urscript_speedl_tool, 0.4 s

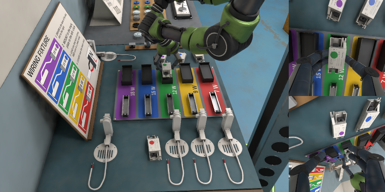R 34 670 1075, 4 76 -65, 96 -20 -18, 57, tips 0 -38 145, 12 37 146, -12 37 146. L 76 697 920, -1 99 14, 100 0 3, 33, tips 0 25 145, 12 -25 147, -12 -25 147. Base. Camera 764, -2 69 73, 100 3 0

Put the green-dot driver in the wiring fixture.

speedl(in_tool([0.000, 0.000, 0.000, 0.00, 0.00, 0.00]), a=5) # right
rq_move(138) # right
set_thumb([0.000, 0.000, 0.000]) # right
set_index([0.000, 0.000, 0.000]) # right
set_middle([0.000, 0.000, 0.000]) # right
speedl(in_tool([0.007, 0.002, 0.027, 0.04, 0.00, 0.00]), a=5) # left
rq_move(218) # left
set_thumb([0.000, 0.000, 0.000]) # left
set_index([0.000, 0.000, 0.000]) # left
set_middle([0.000, 0.000, 0.000]) # left
set_base([0.000, 0.000, 0.000])
